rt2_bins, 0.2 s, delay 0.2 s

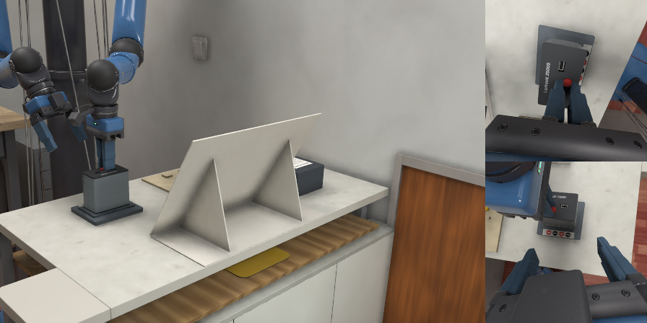R 511 -32 174, 39 37 -84, 68 -73 0, 94. L 564 58 125, 0 0 -100, -90 -44 0, 12. Base. Camera 1901 -62 562, -90 32 -31, 33 94 4

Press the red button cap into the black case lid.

0 128 128 128 128 128 128 0 128 128 128 128 128 128 183 128 128 128
